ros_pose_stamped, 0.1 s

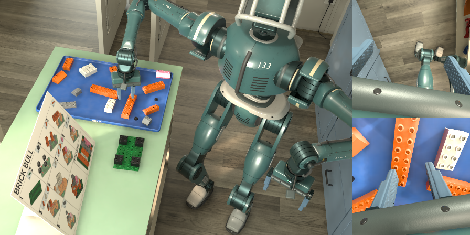R 277 -425 61, -1 -1 -100, 73 -69 0, 43. L 441 329 220, 0 0 -100, 0 -100 0, 110. Base. Camera 1268 391 1335, -59 -34 -74, -56 82 8
right_pose: {position: {x: 0.2771, y: -0.4245, z: 0.0607}, orientation: {x: 0.918, y: 0.397, z: -0.006, w: 0.004}}
right_gripper: {position: 0.0435}
left_pose: {position: {x: 0.4407, y: 0.3290, z: 0.2204}, orientation: {x: 1.000, y: 0.001, z: 0.000, w: 0.001}}
left_gripper: {position: 0.1100}
base: {forward: 0.0000, left: 0.0000, turn_left: 0.000}

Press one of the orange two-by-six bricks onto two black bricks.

right_pose: {position: {x: 0.2421, y: -0.4687, z: 0.0607}, orientation: {x: 0.900, y: 0.436, z: -0.005, w: 0.005}}
left_pose: {position: {x: 0.4408, y: 0.3290, z: 0.2202}, orientation: {x: 1.000, y: 0.001, z: 0.000, w: 0.000}}
